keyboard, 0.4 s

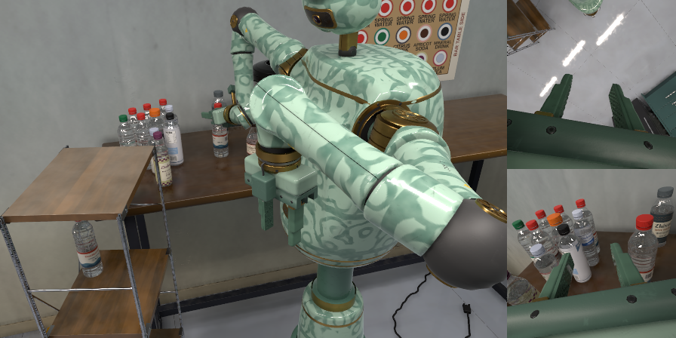R -170 544 1459, -63 22 74, 76 -1 65, 50. L 32 410 558, 1 100 0, 68 -1 -73, 50. Base. Camera 1839, -1 47 88, 100 3 0

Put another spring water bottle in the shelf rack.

R> d36 r11 w83 k1 q3 l1
